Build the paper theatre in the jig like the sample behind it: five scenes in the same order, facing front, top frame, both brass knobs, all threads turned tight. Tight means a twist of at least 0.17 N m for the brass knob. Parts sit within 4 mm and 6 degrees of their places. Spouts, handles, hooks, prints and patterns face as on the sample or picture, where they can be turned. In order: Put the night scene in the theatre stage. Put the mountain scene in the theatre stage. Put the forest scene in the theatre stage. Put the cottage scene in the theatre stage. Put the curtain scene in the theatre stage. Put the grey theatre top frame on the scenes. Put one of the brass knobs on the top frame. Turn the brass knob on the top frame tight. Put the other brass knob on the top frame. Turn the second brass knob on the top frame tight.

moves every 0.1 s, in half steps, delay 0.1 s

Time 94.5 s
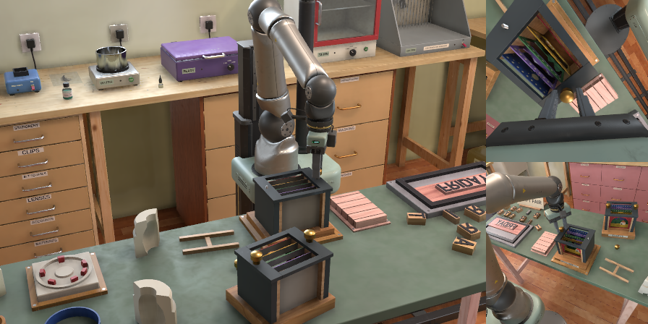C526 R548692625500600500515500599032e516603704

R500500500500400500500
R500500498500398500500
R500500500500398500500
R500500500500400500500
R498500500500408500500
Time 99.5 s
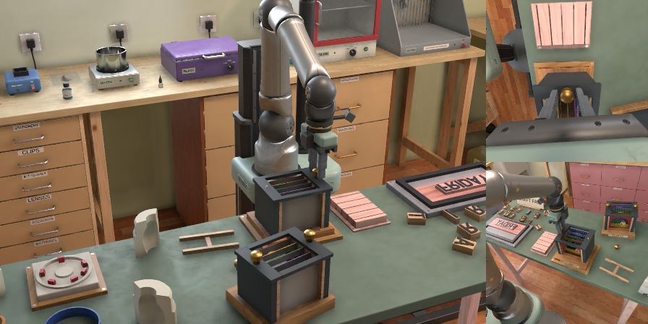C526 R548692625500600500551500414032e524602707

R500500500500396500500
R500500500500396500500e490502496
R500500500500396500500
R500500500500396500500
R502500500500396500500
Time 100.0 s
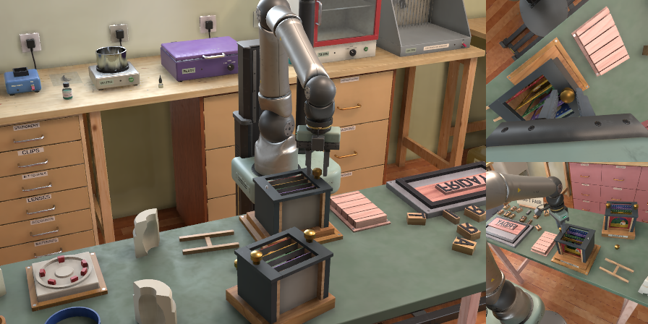C526 R548692625500600499600500495032e522602706

R500500500500396500500
R498500500500396502500e486502494
R500500500500396502500
R500500500500398500500
R500500500500396500500e480502495
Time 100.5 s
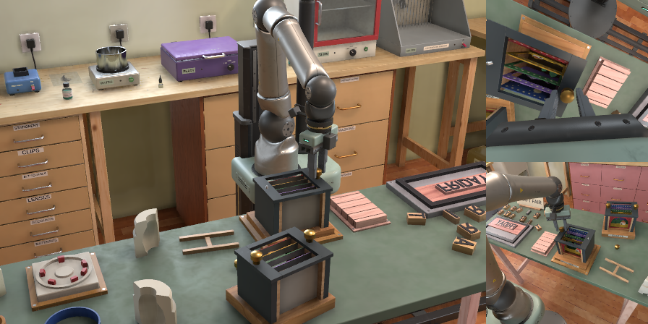C526 R548692625500600500559500581032e520602705

R500500500500396500500
R498500500500396500500
R500500502500396500500e458510483
R500500500500396500500
R500500498500396500500
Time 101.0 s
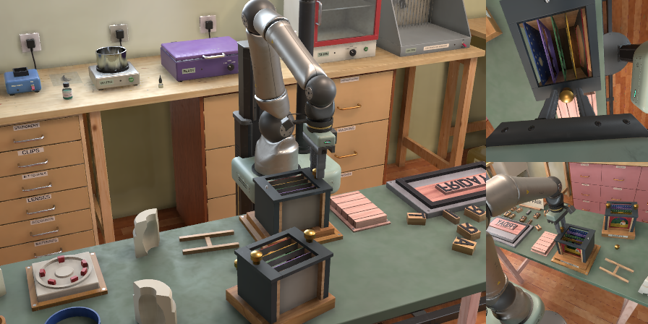C526 R548692625500600500464500593032e512604703

R502500500500404500500
R500500500500442500500
R500500500500480500500
hold
hold
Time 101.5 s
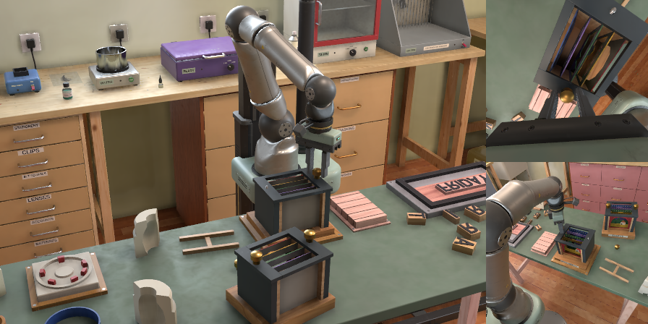C526 R549692625500600500419500559032e500608698

R500500500500502500492
hold
R500500500500500500492
hold
R500500500500508500500
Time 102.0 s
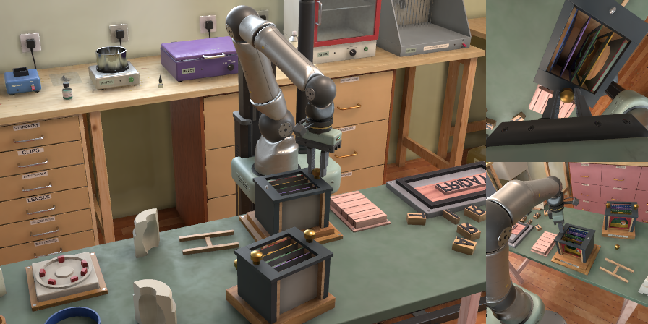C526 R549692625500600500420500559024e500607698

R500500500500544500492
R500500500500582500500
R500500500500600500500
R500500500500604500500
R500500500500604500500
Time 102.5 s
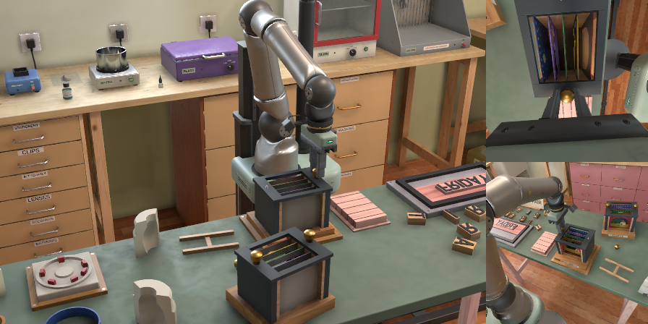C526 R549692625500600500470500595024e510604702

R500500500500604502500
R500500500500602502500
R500500500500602500500
R500500500500604500500
R500500500500604500500
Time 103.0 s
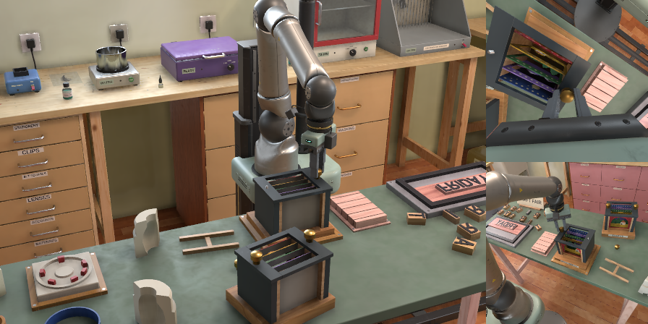C526 R549692625500600500563500578024e520602706

R500500500500604500500e502500500
R500500500500604500500
R500500500500604500500
R500500500500602500500
R500500500500604500500
